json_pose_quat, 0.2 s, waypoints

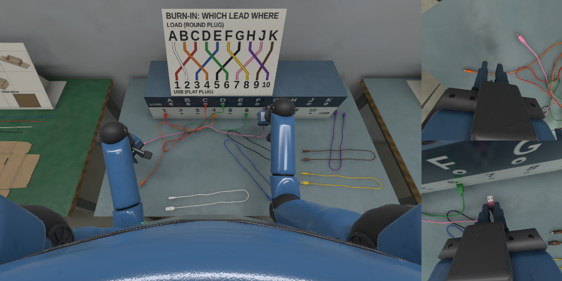R 574 -235 71, 37 1 -93, 3 -100 0, 13. L 403 295 81, 8 4 -100, 82 -56 4, 21. Base. Head 0 62. Camera 95 0 803, 47 0 -88, 0 -100 0
{"right": {"position": [0.574, -0.235, 0.071], "rotation": [0.003, -0.982, -0.015, -0.189], "gripper": 0.013}, "left": {"position": [0.403, 0.295, 0.081], "rotation": [0.000, 0.883, 0.467, 0.047], "gripper": 0.021}, "base": [0.000, 0.000, 0.000], "head": [0.001, 1.082]}

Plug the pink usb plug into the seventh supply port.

{"right": {"position": [0.593, -0.241, 0.060], "rotation": [0.000, -0.981, -0.001, -0.195], "gripper": 0.000}, "left": {"position": [0.392, 0.293, 0.083], "rotation": [-0.003, 0.815, 0.578, 0.052]}, "head": [-0.001, 1.081]}
